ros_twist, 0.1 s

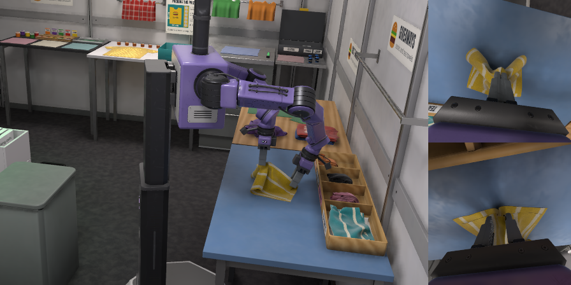R 449 -102 834, -33 9 -94, -27 -96 0, 28. L 319 -65 911, 0 0 -100, 30 96 0, 2. Base. Camera -240 -1804 1709, 19 91 -37, 98 -17 6

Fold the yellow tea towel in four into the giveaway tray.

right_twist: {linear: {x: 0.041, y: -0.011, z: 0.003}, angular: {x: 0.00, y: 0.00, z: 0.00}}
right_gripper: {position: 0.028}
left_twist: {linear: {x: 0.000, y: 0.000, z: 0.000}, angular: {x: 0.00, y: 0.00, z: 0.00}}
left_gripper: {position: 0.003}
cmd_vel: {linear: {x: 0.000, y: 0.000}, angular: {z: 0.00}}
